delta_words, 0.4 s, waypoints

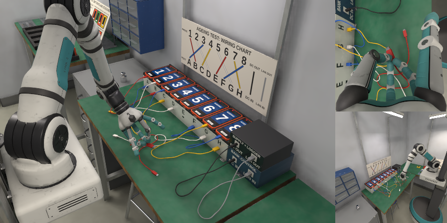R -92 775 923, 56 76 -31, -67 65 36, 5, tips 0 -10 143, 100 -32 140, 7 9 144, -8 8 144, -89 -29 145. Base. Camera 861, -1 57 82, 100 1 0

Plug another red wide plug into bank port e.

R right 15 up 6 away 68 ccw 25 tipright 1 close 2t500500500i500500500m498500499r502501500l500500500 B500500500
